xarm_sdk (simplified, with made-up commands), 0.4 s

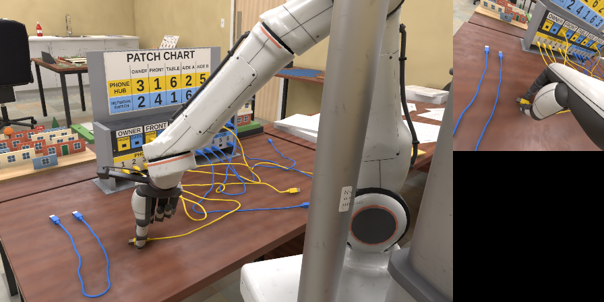R 345 381 22, 0 19 -98, 100 -8 -1, 5, tips 21 44 178, 23 80 179, 8 62 105, -14 58 94, -31 55 84. Base. Camera -388 388 508, 90 -26 -36, -27 -96 2
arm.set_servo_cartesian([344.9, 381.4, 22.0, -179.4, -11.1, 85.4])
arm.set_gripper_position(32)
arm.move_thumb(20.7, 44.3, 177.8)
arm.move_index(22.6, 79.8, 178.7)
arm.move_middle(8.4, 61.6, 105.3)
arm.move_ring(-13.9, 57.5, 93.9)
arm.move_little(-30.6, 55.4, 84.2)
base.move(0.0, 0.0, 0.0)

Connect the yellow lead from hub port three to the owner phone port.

arm.set_servo_cartesian([345.6, 379.9, 13.7, -179.8, -11.1, 84.8])
arm.set_gripper_position(0)
arm.move_thumb(21.4, 54.0, 175.0)
arm.move_index(23.9, 71.1, 176.4)
arm.move_middle(8.4, 61.6, 104.3)
arm.move_ring(-13.9, 57.5, 92.9)
arm.move_little(-30.3, 55.4, 84.2)
base.move(0.1, 0.0, 0.0)
